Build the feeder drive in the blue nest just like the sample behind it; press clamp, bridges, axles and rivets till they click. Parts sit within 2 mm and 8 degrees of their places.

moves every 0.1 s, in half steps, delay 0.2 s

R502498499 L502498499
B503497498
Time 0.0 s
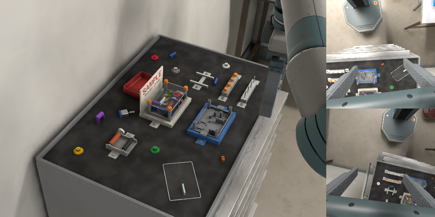C541 R609636532500600500462500407128e675589581 L566657437500600500462500407128e566605354

B512489491
B523479482
B534469474
B541462469
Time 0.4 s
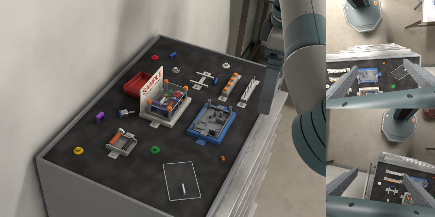C541 R609635537500600501460501408128e676589587 L564657444500600501460501408128e562605362

B545457466
B544458466
B541461468
B534468473
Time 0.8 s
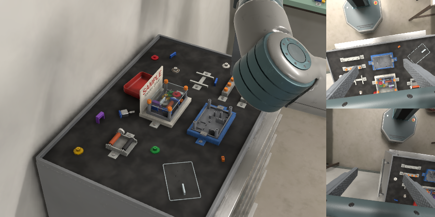C541 R608636570500600499452500412128e681589610 L555658481501600500452500412128e546605397

B524477481
B512489490
hold
hold
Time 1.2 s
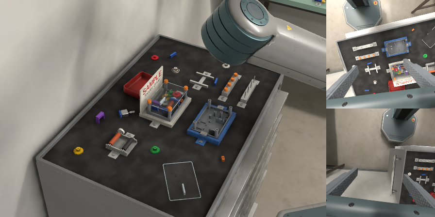C541 R611636589500600499447499415128e685588624 L552657503500600499447500415128e538605419

hold
hold
hold
hold
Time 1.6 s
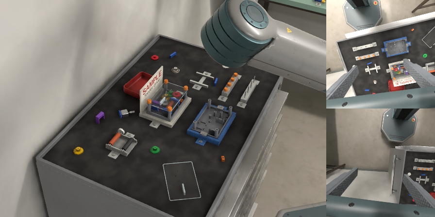C541 R611635586500600500447500415128e685589623 L553657500500600500447500415128e538605419

hold
hold
hold
hold
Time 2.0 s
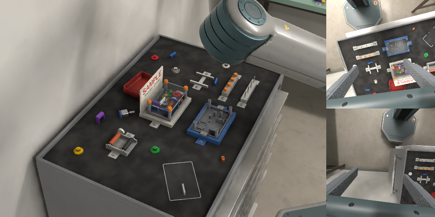C541 R611636587500600500447500415128e685589624 L552657501500600500447500415128e538605419

hold
hold
hold
R502492499e496496501 L502492499e500496502
